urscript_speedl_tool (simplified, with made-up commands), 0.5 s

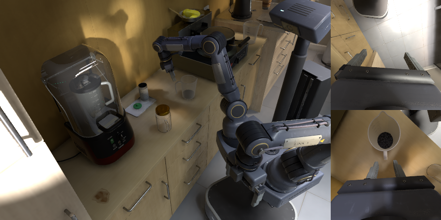R -14 802 1211, 26 97 3, 10 0 -100, 42. L 183 694 413, 0 100 0, 45 0 -90, 110. Base. Camera 957, -5 66 75, 100 8 0

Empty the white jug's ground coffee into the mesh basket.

right: speedl(in_tool([-0.006, -0.002, 0.056, 0.00, -0.01, 0.05]), a=5)
right: rq_move(157)
left: speedl(in_tool([0.000, 0.000, 0.000, 0.00, 0.00, 0.00]), a=5)
left: rq_move(0)
set_base([0.000, 0.000, 0.000])
